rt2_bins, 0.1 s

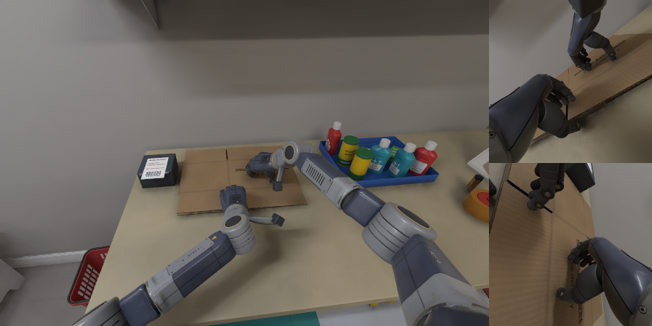R 736 -144 28, 36 -14 -92, 49 87 6, 57, tips 14 10 125, 20 82 125, 4 83 125, -13 83 122, -27 86 109. L 616 -46 27, 47 0 -88, -88 0 -47, 35, tips 15 -22 124, 21 -72 126, 4 -73 125, -12 -73 122, -27 -75 109. Base. Head -6 39. Camera 118 -10 599, 78 -9 -62, -11 -99 0

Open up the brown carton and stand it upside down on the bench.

0 128 128 128 128 128 128 105 128 128 128 128 128 128 128 128 128 128 128 128 128 128 128 131 128 128 128 128 128 159 128 128 128 128 128 128 128 128 128 128 128 128 128 128 128 128 128 128 128 128
